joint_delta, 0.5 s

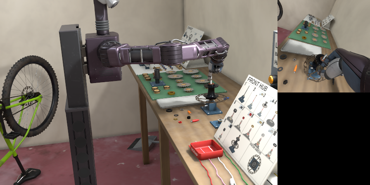R joints 98 47 -99 78 129 -65 -38, 534 -155 201, -22 10 -97, 43 90 0, 4, tips 13 27 105, 13 51 105, 6 38 53, -9 36 48, -19 35 44. Torso joints 663. Base. Camera -22 -1746 673, 12 94 -30, 99 -15 -6

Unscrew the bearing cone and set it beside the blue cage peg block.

R450658345709232850888496t502515494i503485494m500500499r500500499l501500499 T498 B500500500
